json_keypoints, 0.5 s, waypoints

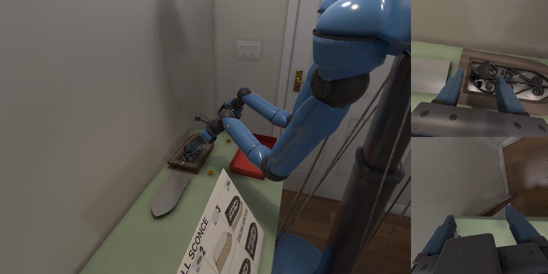R 550 -449 91, 52 -26 -81, -84 -1 -54, 94. L 587 -67 127, 70 6 -71, 3 -100 -6, 58. Base. Camera 145 800 766, 34 -78 -53, -92 -38 -4
{"right": {"points": [487.1, -417.1, 188.8, 597.6, -447.7, 121.8, 501.7, -449.3, 60.8]}, "left": {"points": [502.9, -74.0, 212.4, 588.2, -105.9, 125.1, 586.2, -28.0, 129.6]}, "base": [0.0, 0.0, 0.000]}

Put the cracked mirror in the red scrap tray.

{"right": {"points": [486.6, -416.2, 188.4, 597.4, -447.3, 122.1, 501.7, -449.5, 60.8]}, "left": {"points": [555.4, -69.4, 159.1, 641.6, -101.4, 72.7, 639.7, -23.5, 77.2]}, "base": [-0.1, 0.0, 0.000]}
